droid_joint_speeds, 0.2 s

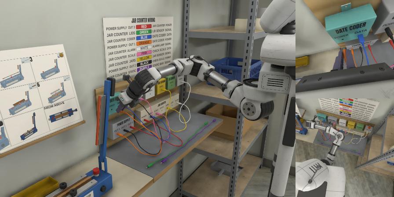R joints 27 110 -87 106 -111 87 91, 806 198 239, 66 -11 -75, -18 -98 -1, 10. Torso joints 622. Base. Camera 174 1096 654, 45 -83 -32, -88 -47 -1

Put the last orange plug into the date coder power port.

[-0.03, -0.03, -0.07, -0.12, -0.06, -0.08, -0.13, 1.00, 0.000, 0.000, 0.000, 0.00]
